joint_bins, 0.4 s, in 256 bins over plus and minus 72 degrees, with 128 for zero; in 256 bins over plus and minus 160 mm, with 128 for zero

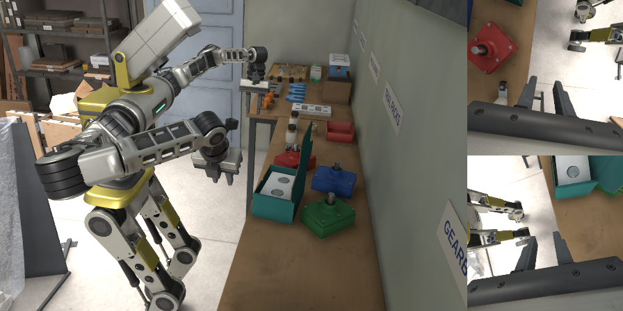R joints 133 74 -120 119 -55 74 -44, 361 -224 223, 4 47 -88, 100 -9 0, 29. L joints 117 72 -100 114 -69 97 -52, 367 296 216, -2 -14 -99, -100 9 0, 30. Torso joints 401. Base. Camera 529 -995 718, -16 87 -47, 98 19 1

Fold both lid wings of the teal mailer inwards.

116 101 128 100 134 117 123 67 121 102 129 104 128 122 125 69 127 128 128 128
